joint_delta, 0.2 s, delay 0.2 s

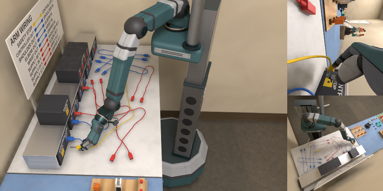R joints -72 81 76 -40 -54, 297 673 856, 64 38 -67, -39 91 15, 3, tips 17 33 124, 16 57 126, 7 46 63. Torso joints 798. Base. Camera -196 1273 1814, 24 -71 -66, -94 -33 1

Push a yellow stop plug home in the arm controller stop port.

R495527454511510497t503531486i506469484m500500500 B500500500
